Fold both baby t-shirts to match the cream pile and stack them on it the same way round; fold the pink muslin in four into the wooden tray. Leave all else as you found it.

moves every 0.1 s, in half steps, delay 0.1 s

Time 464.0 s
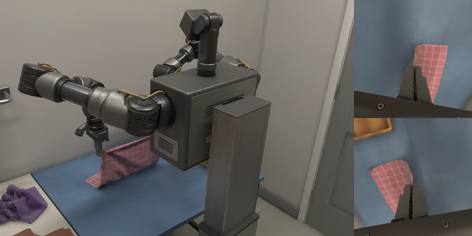C524 R487690613497600496564499423002e523591657 L424690561504600502437501577002e384593519

R541562451490500493500 L539562450490500493500e498544508
R538558457492500494500 L537556454492500494500
R533548463494500495500 L532548460494500495500
R525536473496500495500 L524538472494500495500
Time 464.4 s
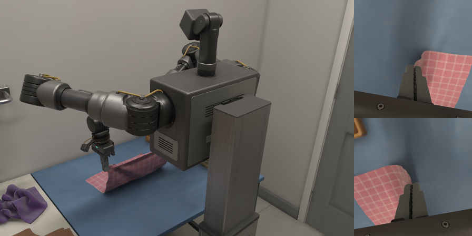C524 R495701604501600490563492423002e521602657 L431701552509600497437508577002e384602520

R515520485 L513520484
hold
hold
hold
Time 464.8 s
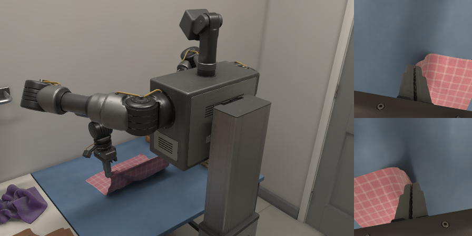C524 R496704602502599489563490423002e520605656 L433704550511599495437511577002e384605520

L498500499
hold
hold
hold
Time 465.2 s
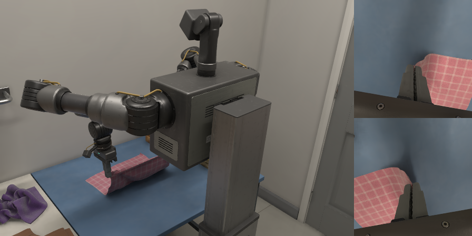C524 R496704602502599489563490423002e520605656 L433704550511599495437511577002e384605520

R485484519498496499500 L492496512497498501500
R469468538496494498500 L484490523496496500500
R455462553495492497500 L475488535496494498500
R450468558495492497500 L474490538495492497500
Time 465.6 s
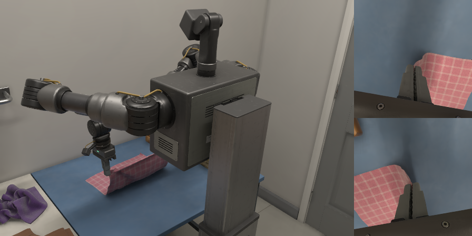C524 R491699608504599487566488426002e523600658 L430702553512599494435512575002e384603521

R450484558495492497500e503478499 L471498539495494497500
R452498554496494498500e492486494 L469508538495494497500
R456510551496496498500 L468518540493496496500
R456516551496496498500 L468524540493496496500
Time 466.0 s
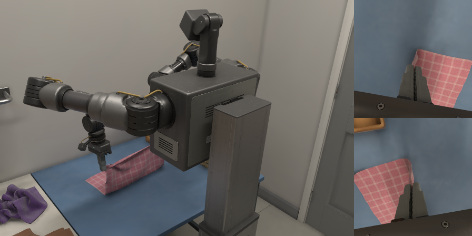C524 R482698619506599484569484429002e523598657 L424703561515598490432517572002e386604524

R458528550496496498500 L468530540493496496500
R459538549496494498500 L469536538493494496500e517518536
R463548546497494496500 L470540536493494496500
R464552544496494498500 L471542535495496497500
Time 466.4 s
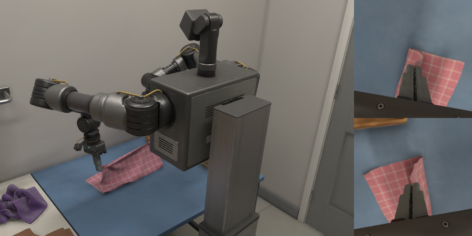C524 R473705629509598481571481433002e517603655 L418710569518597486431523568002e389608531

R466556543496496498500 L474542534495496497500
R467554542498496499500 L475544532495494497500
R470556536500496500500 L478544529493494496500
R471556535500496500500 L477544527493496496500
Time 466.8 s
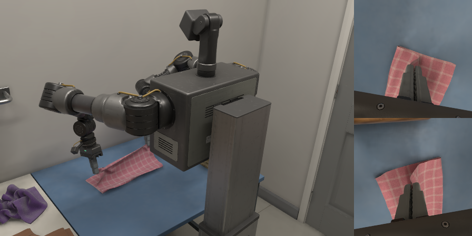C524 R467716637511597479573478435002e510612649 L413719576521596482429528565002e394615539

R475554530500496500500 L481544524493498496500
R477552527500496500500 L482544522493496496500
R482548522e476556463 L485538517495498497500
R485540519501498503500e480556469 L488530514495498497500
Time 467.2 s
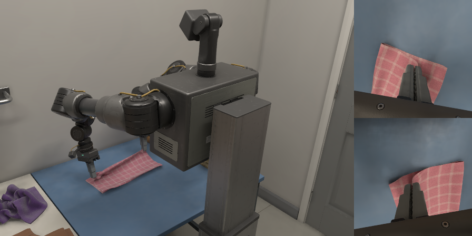C524 R462727643511597479575478437002e504622642 L409728580525594478429533562002e402623547

R492524512 L494518508
hold
hold
hold
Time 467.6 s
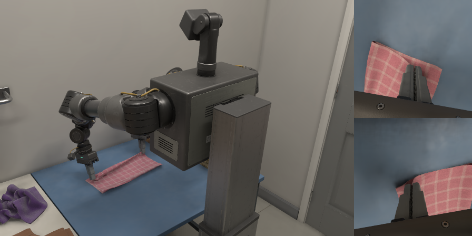C524 R461730644510597479575479438002e502627639 L408730581525594477429534561002e405626550

hold
R502496501 L500486500503500504500
R502494501502502501500 L501472503506502505500
R503490499502504501500 L498458504510502507500
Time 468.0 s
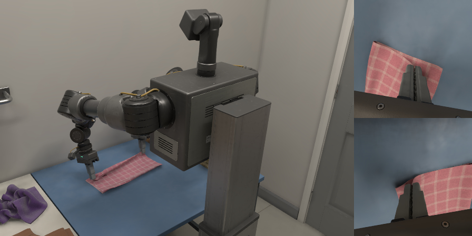C524 R461729645510597480575479437002e503626640 L408727582523595479428531562002e403623547

R501490498504504502500 L500456504512502508500
R500490500504504502500 L497458505512502508500
R499490502504504502500 L496464507510504507500
R500490500502504501500 L490474515511504506500
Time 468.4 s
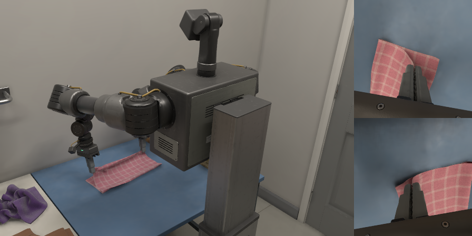C524 R461727644508598482573482434002e505624642 L408719583518597486428522566002e397616542

R500492500502504501500 L485482521511506506500
R500494500504506502500 L477486527510506507500
R500492500504506502500 L473488531510508507500
R501492498502506501500 L474492529508506506500
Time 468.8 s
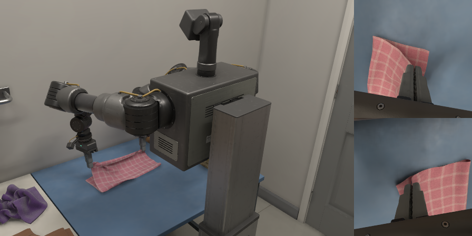C524 R461726644507598484571484431002e507623645 L404716588513599492430515570002e396613542

R503496499502504501500 L479494523507506504500
R500498500 L488496514
hold
hold
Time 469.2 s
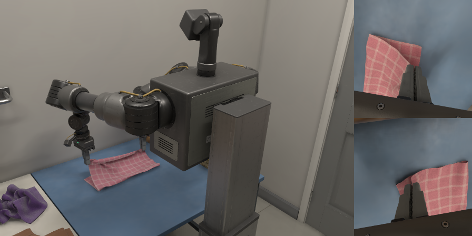C524 R461725644506599484570485430002e508622645 L401715591511599495432511572002e397612543

hold
L494502508503504504500
L484506519504508505500
L477510527506510505500
L474512529508510506500
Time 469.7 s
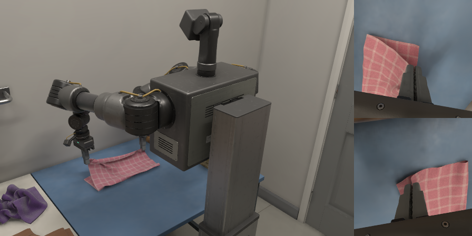C524 R461725644506599484570485430002e508622645 L399716593509600496434509575002e398613545

L478514525509510505500
L484516519507510504500
L493522505
L500528500502504501500
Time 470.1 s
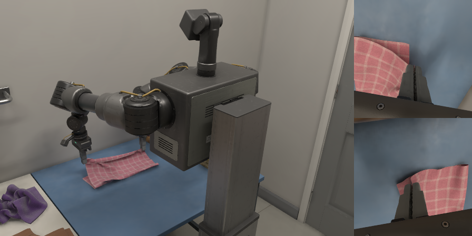C524 R461725644506599484570485430002e508622645 L395719598506600501439503579002e400616546

L503536495
L506540492500502500500
L507542490498502499500
L509540487
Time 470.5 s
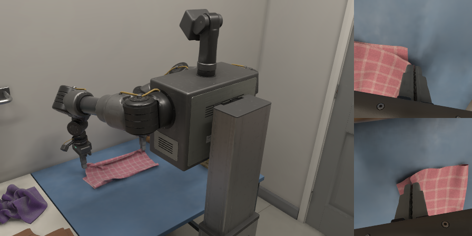C524 R461725644506599484570485430002e508622645 L396726597506600501440503580002e402622547

L508534488496500498500
L508526488496500498512
L505514494e504520500
hold
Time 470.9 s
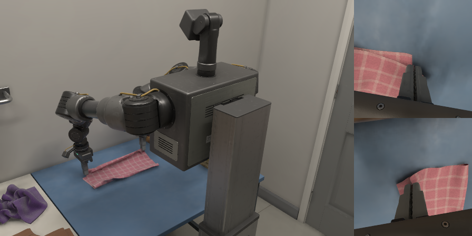C524 R461725644506599484570485430002e508622645 L397733595508600498441506580013e403626547

hold
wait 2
L500498500500500500516
hold
L498496499
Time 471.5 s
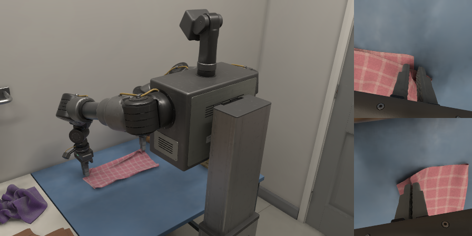C524 R461725644506599484570485430002e508622645 L397733595508600498441506580014e403627547

L496488498
L495476497503500499500
L495464497
L494456495504500500500
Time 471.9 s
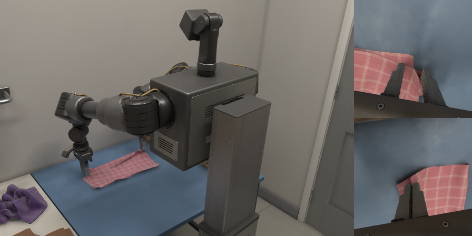C524 R461725644506599484570485430002e508622645 L397730594508600499441505580030e400624545

L493456496504500502500
L495464497504500502500
L498478499
hold
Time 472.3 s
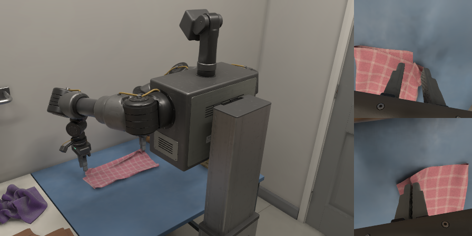C524 R461725644506599484570485430002e508622645 L395722594507600502441503580030e396618541

hold
hold
L500500500500508500500
L502502501502514501500
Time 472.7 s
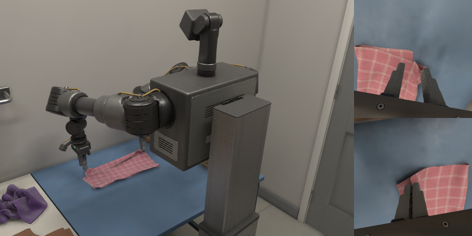C524 R461725644506599484570485430002e508622645 L395722593507600501442503581030e396618541

L501502503502520501500
L501502503502524501500
L502500505502528501500
L502502505502530501500
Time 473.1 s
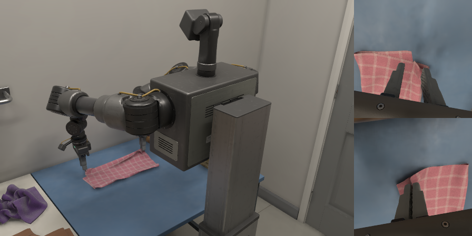C524 R461725644506599484570485430002e508622645 L396722594507600502456501590030e397618542

L503502504504532502500
L503502504504534500500
L501502503504536502500
L501502503502536501500
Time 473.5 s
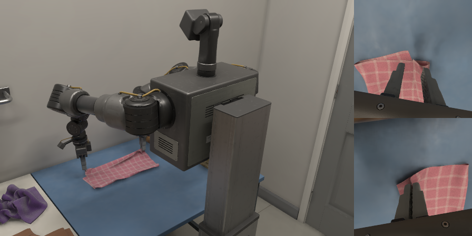C524 R461725644506599484570485430002e508622645 L396723595506600502478499598030e398617543

L502502505502538501500e505504503
L502502505504538502500
L502504505504540502500e502510501
L500504504504540502500
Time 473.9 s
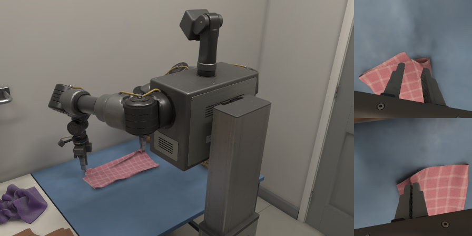C524 R461725644506599484570485430002e508622645 L396723596506600503505497600030e398617544

L502504505504540502500
L502502505504540502500
L502502505502538501500e505504503
L503502504501538503500
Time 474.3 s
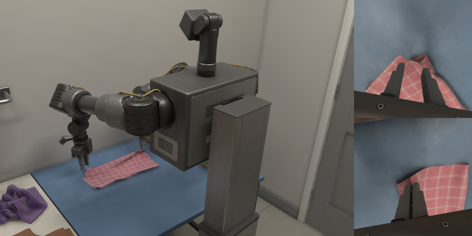C524 R461725644506599484570485430002e508622645 L396724597506600503532495595030e399617545

L503502504501538503500
L500502504504536502500e502500501
L501502503504532502500
L501502503502532501500e502508501
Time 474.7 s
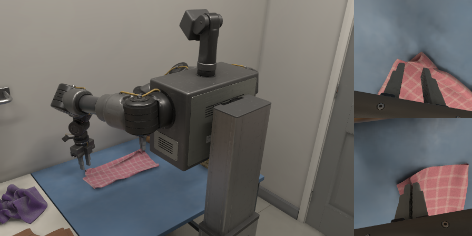C524 R461725644506599484570485430002e508622645 L397724598505600503555495584030e400618546

L501500503502530501500
L503502504502528501500
L501502503502524501500e501506498
L501502503501522503504
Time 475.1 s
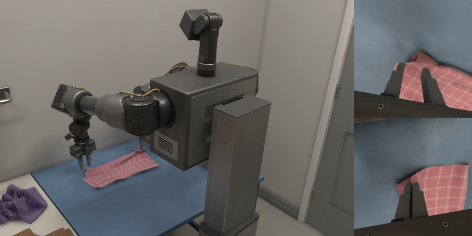C524 R461725644506599484570485430002e508622645 L397725599505600503570494571030e400619546

L499502502501516503500
L503500504502514501500
hold
L500500500500504500500
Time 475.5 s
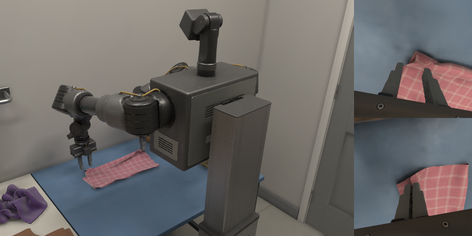C524 R461725644506599484570485430002e508622645 L397725599504600504577494564034e401619546

L499500497
L501500498
hold
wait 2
L501510498502500496503
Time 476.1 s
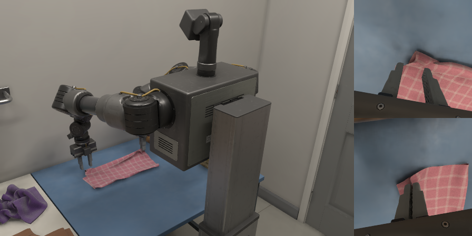C524 R461725644506599484570485430002e508622645 L397725599504600503577495563034e401619546

L502518496505498494500
L504526493506498492500
L503528495508500493500
L502526496
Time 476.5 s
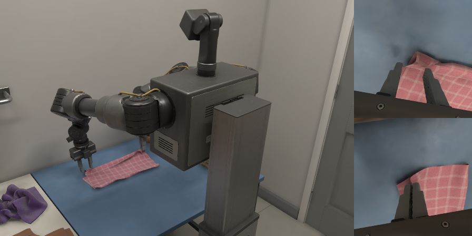C524 R461725644506599484570485430002e508622645 L397729598509599507576489564037e399623543

L502522501504500497500
L504516502
L503512504501500498500
L504508502501500498500
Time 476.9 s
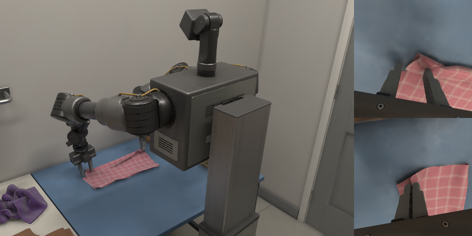C524 R461725644506599484570485430002e508622645 L398733598510599509576486563037e400626543

L502504501501500498494
L502500501
L504498502500500500489
L505498503
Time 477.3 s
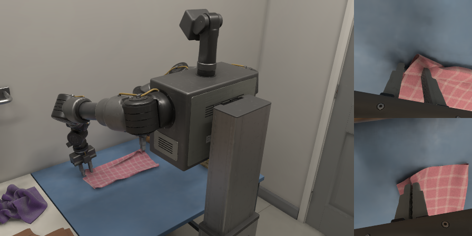C524 R461725644506599484570485430002e508622645 L398734598511599509576486563026e400626543

L504500505500500500494
L504500505
L505500503500500500495
L505498503
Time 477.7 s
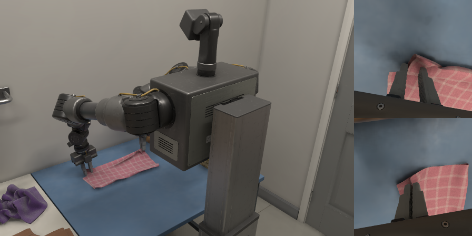C524 R461725644506599484570485430002e508622645 L399734599511599509576486563015e401626544

L504500505500500500493
L506500505
L508500506500500500495
hold
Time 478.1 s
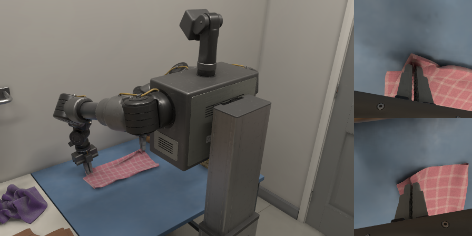C524 R461725644506599484570485430002e508622645 L400734600511599509576486563002e401627545

L505500503
hold
hold
hold
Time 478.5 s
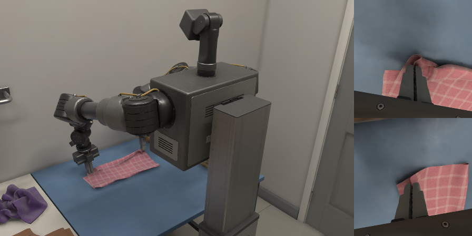C524 R461725644506599484570485430002e508622645 L401734601511599509576486563002e402627545

L500498500
L498492499499500502500
L496484498
L496474498498500504500
L495468497496500503500
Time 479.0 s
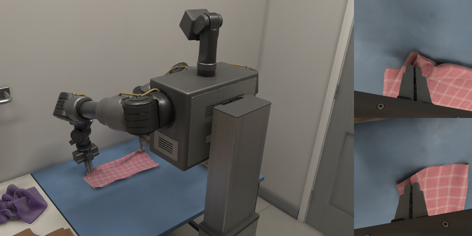C524 R461725644506599484570485430002e508622645 L401731600510599509576487563002e401624545

L495468497496500503500
L495474497
L497486496499500502500
hold
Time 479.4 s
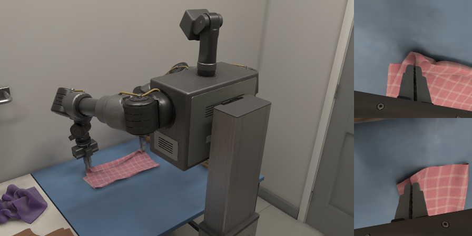C524 R461725644506599484570485430002e508622645 L400726600508599507576489564002e399620545

hold
hold
hold
R510482489 L508476488
R519464481502500501500 L516452477497498501500
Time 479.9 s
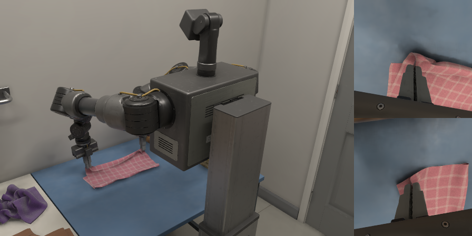C524 R461724644506599484570484430002e509621646 L400725599508599507576489564002e399619544

R525448473504500502500 L522430466
R531444466 L526424459496498503500
R533440463502500501500 L530418455
R534440461502500501500 L533418454496498503500
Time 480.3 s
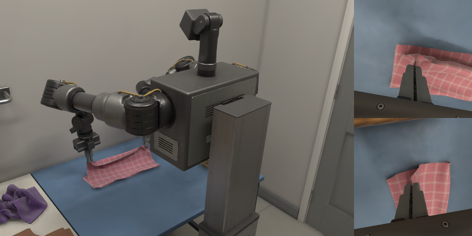C524 R467714638505599487570487430002e516614653 L405710592506600506576492565002e392608536

R533440458 L536420451
R533440458500500500500 L540424449497498501500e485442468
R535440459502502501500e524458515 L544428446496496498500e486444466
R535440459e522456514 L545434444e491450470
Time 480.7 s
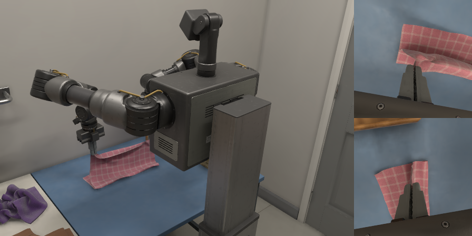C524 R473701629503599488570489429002e522606657 L413694582505600505575493566002e388596529

R535452459502502501500 L544448449496498495500e491462473
R533464463500502500500 L544464450494498495500
R530484468 L542488454494498495500
R526506471 L538510457493498496500
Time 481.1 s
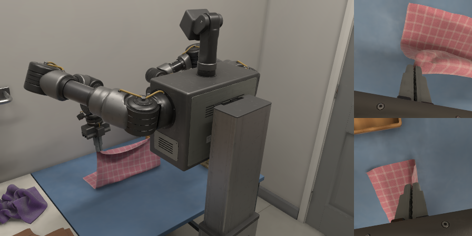C524 R480694622502599489569490428002e526601659 L421687572508600502573493568002e387591524

R526522471 L536530460495498497500
R525528473 L534538464496498495500
R529532470 L536546460496498495500
R530536468 L536546460496500495500
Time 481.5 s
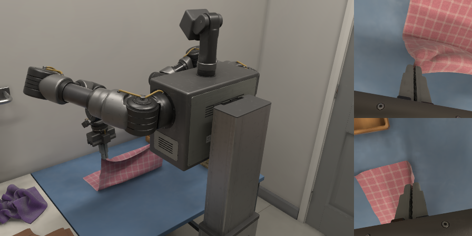C524 R485699616503599489569490428002e526606659 L429694564510599498572494569002e386597524

R529534470 L534544464
R524530474 L528538472496500498500
R515518483 L516524481
L506510492
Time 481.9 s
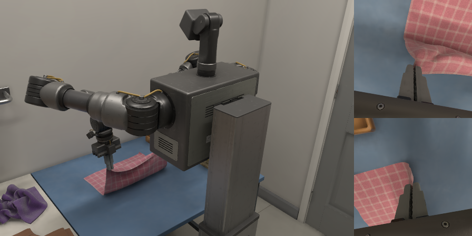C524 R490705611503599489569490428002e526611659 L434701558512599496572494569002e386604525

hold
hold
hold
hold
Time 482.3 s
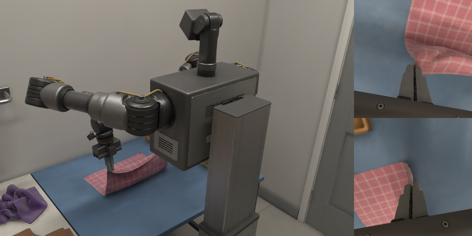C524 R490705611503599489569490428002e526611659 L434701557512599496572494569002e386604525

hold
hold
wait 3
R499498502 L499498502500492500500
R498496504 L499496502498484499500
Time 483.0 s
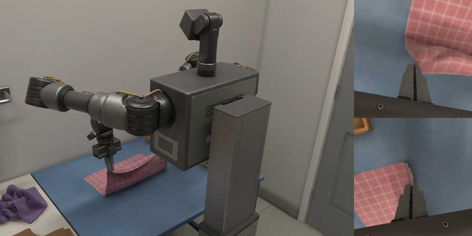C524 R490705611503599489569490428002e526611659 L434701558512599496571494570002e386604525

R497492505e500498500 L497492501497476501500e500490500
R497490505e496488498 L496492500497474501500e501486498
R495490504 L496490503496470503500e498492499
R495490504500498500500 L496492503496468500500e501494498
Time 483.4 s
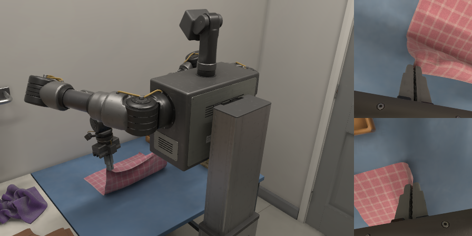C524 R489703612503599489569490428002e526609659 L433700558512599497558496581002e386602524

R495490506 L495492502496466500500e498494495
R494488508 L495490502496466500500e498492495
R494488508 L495490502495464502500e499494497
R495488506 L494490503496464503500e501496498
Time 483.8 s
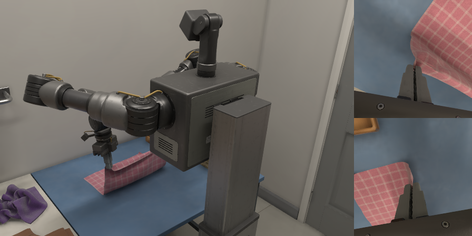C524 R488701613503599489570490429002e526607659 L432698558513599496536499593002e385601523

R496492507 L494492503496464503500
R494490508 L493492505495464502500
R493492510 L493494505495464502500
R493492510 L492494507495464502500
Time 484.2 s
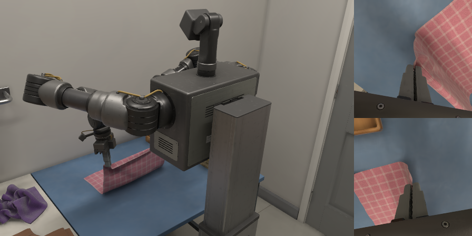C524 R487699615503599489570490429002e526605659 L431696559512599496512502599002e385600523

R492492512 L490494506495462502500
R492490512 L489494508495462502500
R489492512 L488494510495462502500
R489494512498500499500 L487496511493462501500
